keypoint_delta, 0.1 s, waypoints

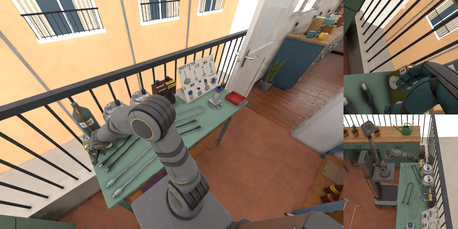R -368 612 306, 4 100 8, -95 2 30, 37, tips 13 15 105, 18 64 106, 3 64 105. Base. Camera 1490, 0 73 69, 100 0 0

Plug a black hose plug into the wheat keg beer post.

R476569520515492452526506474t500500500i500501500m500500500 B500500500
